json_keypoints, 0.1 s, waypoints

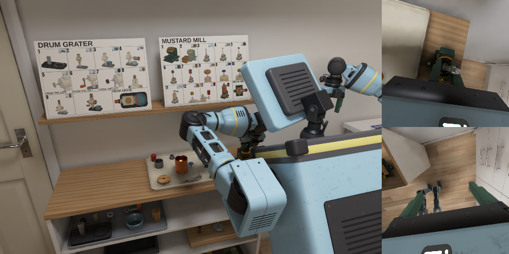R 437 -334 275, 0 0 -100, 0 -100 0, 110. L 523 20 91, 51 1 -86, 0 -100 -1, 20. Base. Camera -441 551 674, 89 -23 -40, -26 -97 -1
{"right": {"points": [437.0, -333.7, 395.5, 437.1, -268.8, 275.4, 437.0, -398.8, 275.5]}, "left": {"points": [462.5, 19.2, 194.0, 523.5, 0.0, 90.5, 523.3, 40.1, 90.7]}, "base": [0.0, 0.0, 0.000]}

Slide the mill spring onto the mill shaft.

{"right": {"points": [437.2, -333.3, 395.4, 437.2, -268.3, 275.3, 437.2, -398.3, 275.4]}, "left": {"points": [462.5, 18.3, 196.8, 523.9, -1.6, 93.5, 523.6, 39.9, 93.7]}, "base": [0.2, -0.4, 0.000]}
